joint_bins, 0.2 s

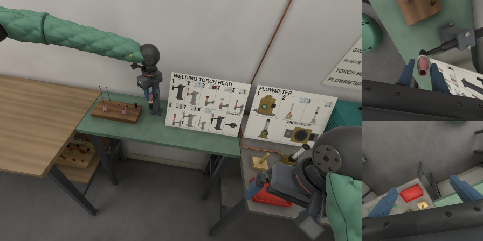R joints -37 86 65 119 101 -116 28, 498 -611 1212, 0 0 -100, 0 100 0, 110. L joints 109 13 -112 81 -69 76 130, 857 -83 1060, 0 0 -100, 93 -36 0, 33. Torso joints 665. Base. Camera 289 -422 1604, 65 19 -73, 38 -92 10

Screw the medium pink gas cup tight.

128 128 128 128 128 128 128 255 129 128 126 128 129 127 150 63 128 128 128 128
